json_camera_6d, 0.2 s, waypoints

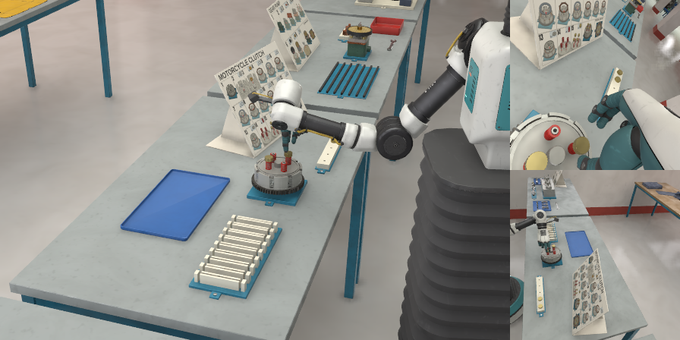R 99 -79 2085, -2 88 47, 29 -44 85, 45, tips 15 17 124, 24 77 125, 6 77 125, -10 40 66, -21 40 59. Base. Camera 1054, 1 -88 -47
{"arm": {"position": [0.099, -0.079, 2.085], "rotation": [-0.958, -0.151, 0.244, 0.286, -0.444, 0.849], "gripper": 0.045, "thumb": [0.015, 0.017, 0.124], "index": [0.024, 0.077, 0.125], "middle": [0.006, 0.077, 0.125], "ring": [-0.010, 0.040, 0.066], "little": [-0.021, 0.040, 0.059]}, "base": [0.000, 0.000, 0.000]}

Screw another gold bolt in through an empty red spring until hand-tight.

{"arm": {"position": [0.113, -0.099, 2.105], "rotation": [-0.985, -0.159, 0.072, 0.140, -0.475, 0.869], "gripper": 0.046, "thumb": [0.015, 0.017, 0.125], "index": [0.023, 0.077, 0.125], "middle": [0.005, 0.076, 0.125], "ring": [-0.010, 0.040, 0.066], "little": [-0.021, 0.039, 0.058]}, "base": [0.000, 0.000, 0.000]}
